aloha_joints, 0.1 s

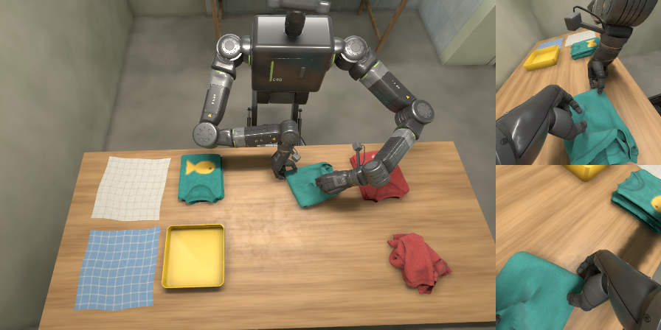R joints 67 17 -84 115 47 -102 167, 391 23 36, 14 54 -83, 36 -81 -46, 28, tips 15 17 124, 15 77 126, 6 44 74, -10 40 66, -21 39 59. L joints 69 49 -69 93 111 -71 -28, 435 147 98, -35 -12 -93, -32 95 0, 6, tips 15 -31 124, 16 -62 125, 7 -43 74, -10 -40 66, -21 -39 60. Torso joints 268. Base. Camera 836 -125 1074, -42 -2 -91, -3 100 -1
[1.213, 0.851, -1.197, 1.631, 1.929, -1.238, -0.482, 0.07, 0.015, -0.031, 0.124, 0.016, -0.062, 0.125, 0.007, -0.043, 0.074, -0.010, -0.040, 0.066, -0.021, -0.039, 0.060, 1.174, 0.304, -1.464, 1.999, 0.822, -1.788, 2.922, 0.29, 0.015, 0.017, 0.124, 0.015, 0.077, 0.126, 0.006, 0.044, 0.074, -0.010, 0.040, 0.066, -0.021, 0.039, 0.059, 0.268, 0.000, 0.000, 0.000]

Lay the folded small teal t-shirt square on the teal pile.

[1.205, 0.860, -1.196, 1.647, 1.926, -1.231, -0.479, 0.04, 0.015, -0.031, 0.125, 0.016, -0.061, 0.125, 0.007, -0.043, 0.075, -0.011, -0.040, 0.066, -0.020, -0.039, 0.060, 1.166, 0.304, -1.471, 1.994, 0.810, -1.780, 2.922, 0.29, 0.015, 0.017, 0.124, 0.015, 0.077, 0.126, 0.006, 0.043, 0.073, -0.010, 0.040, 0.066, -0.021, 0.039, 0.059, 0.268, 0.000, 0.000, 0.000]
